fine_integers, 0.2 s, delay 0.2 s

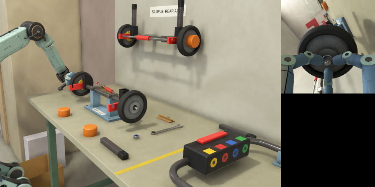R 472 -84 99, 0 -100 -1, 89 0 -45, 22, tips 0 -19 132, 16 9 132, -16 10 132. Base. Camera -106 -1440 422, 58 78 -25, 81 -59 2
47239,-8372,9869,9522,15513,-15438,2183,0,-1907,13234,1623,934,13229,-1623,977,13245,0,0,0

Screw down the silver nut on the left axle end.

47100,-8290,9802,1431,21578,-21530,2185,0,-1899,13234,1688,1027,13310,-1619,983,13235,-1,-18,0
